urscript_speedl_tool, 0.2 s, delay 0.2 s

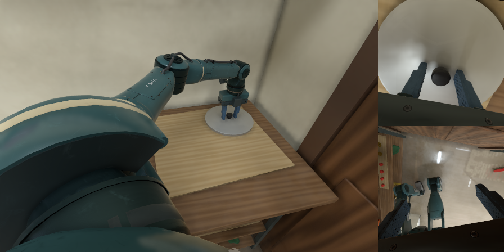R 390 233 -106, 0 100 0, 57 0 -82, 110. L 180 452 603, -1 100 0, 98 1 22, 46. Base. Head 55 40. Camera 484, 0 65 76, 100 0 0

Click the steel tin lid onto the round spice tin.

speedl(in_tool([0.000, 0.000, 0.000, 0.00, 0.00, 0.00]), a=5) # right
rq_move(0) # right
speedl(in_tool([0.000, 0.000, 0.000, 0.00, 0.00, 0.00]), a=5) # left
rq_move(242) # left
set_base([0.000, 0.000, 0.00])
set_head([0.00, 0.00])
